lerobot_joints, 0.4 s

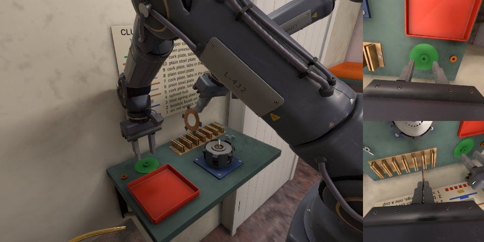R joints -39 50 5 84 134 -37 -114, 527 151 159, 47 21 -86, -14 98 17, 2. L joints 18 42 5 80 -28 56 10, 536 350 50, 0 -1 -100, -15 99 -1, 41. Torso joints 470. Base. Camera 19 495 408, 79 -43 -43, -49 -87 -4
{"right_j1.pos": -39.0, "right_j2.pos": 49.8, "right_j3.pos": 4.7, "right_j4.pos": 83.9, "right_j5.pos": 133.5, "right_j6.pos": -37.2, "right_j7.pos": -113.6, "right_grip.pos": 2, "left_j1.pos": 18.2, "left_j2.pos": 41.8, "left_j3.pos": 5.3, "left_j4.pos": 80.3, "left_j5.pos": -27.7, "left_j6.pos": 55.9, "left_j7.pos": 9.6, "left_grip.pos": 37, "t1.pos": 470.1, "forward.pos": 0.0, "left.pos": 0.0, "turn_left.pos": 0.0}

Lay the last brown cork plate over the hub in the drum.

{"right_j1.pos": -28.5, "right_j2.pos": 39.9, "right_j3.pos": 11.7, "right_j4.pos": 97.9, "right_j5.pos": 137.7, "right_j6.pos": -21.0, "right_j7.pos": -112.1, "right_grip.pos": 0, "left_j1.pos": 18.2, "left_j2.pos": 41.8, "left_j3.pos": 5.3, "left_j4.pos": 80.3, "left_j5.pos": -27.7, "left_j6.pos": 55.9, "left_j7.pos": 9.6, "left_grip.pos": 37, "t1.pos": 470.1, "forward.pos": -0.2, "left.pos": -0.1, "turn_left.pos": 0.0}
